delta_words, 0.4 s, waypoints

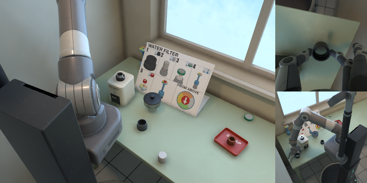R -323 941 1030, 0 100 0, -83 0 56, 52, tips 0 -39 175, 30 106 171, 0 36 178, -30 107 170. Base. Camera 993, -2 68 74, 100 4 0

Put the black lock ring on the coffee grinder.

R up 22 away 1 tipaway 0 close 15t500516496i500492504m500476493r500491506 B500500500
